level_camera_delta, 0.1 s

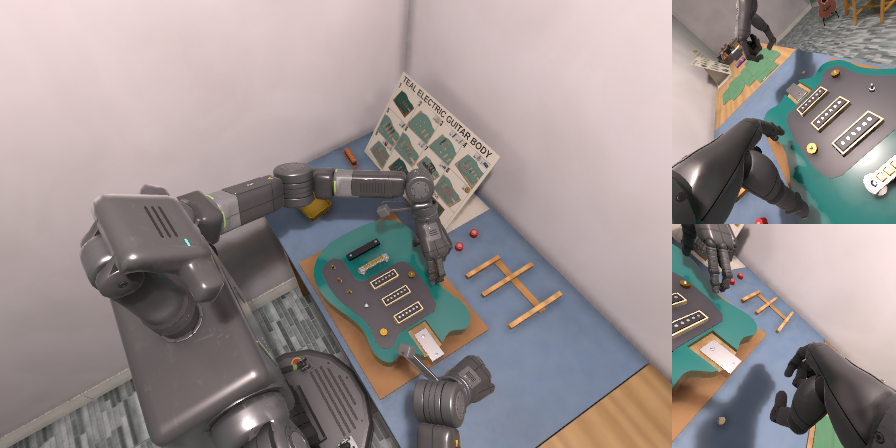R 182 933 191, 0 100 0, 81 0 58, 12, tips 18 28 106, 17 66 107, 7 44 74, -10 40 66, -21 39 60. L 151 977 502, -1 100 0, -34 0 94, 96, tips 15 12 123, 23 -106 124, 6 -105 125, -10 -40 66, -21 -39 59. Base. Camera 1890, -7 84 54, 100 9 0

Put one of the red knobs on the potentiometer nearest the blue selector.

R500500500500500500499t500500500i500500500m500500500r500500499l500501500 L502500502500497500500t500499501i500503501m500500500r500500499l500500500 B500500500
